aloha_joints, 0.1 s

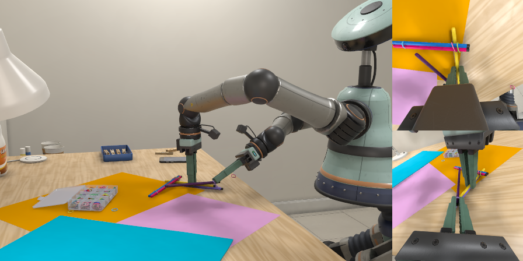R joints 78 -23 -94 79 -153 53 87, 383 344 33, 50 71 -50, 66 -68 -30, 7. L joints -49 128 36 90 117 -74 29, 457 368 19, -4 -1 -100, 13 -99 0, 7. Torso joints 127. Camera -229 1531 417, 49 -85 -17, -87 -50 0
[-0.854, 2.239, 0.624, 1.562, 2.040, -1.291, 0.511, 0.09, 1.361, -0.395, -1.633, 1.374, -2.675, 0.929, 1.511, 0.08, 0.127]

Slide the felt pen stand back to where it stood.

[-0.854, 2.238, 0.624, 1.563, 2.039, -1.290, 0.511, 0.00, 1.362, -0.395, -1.631, 1.360, -2.670, 0.917, 1.501, 0.00, 0.127]
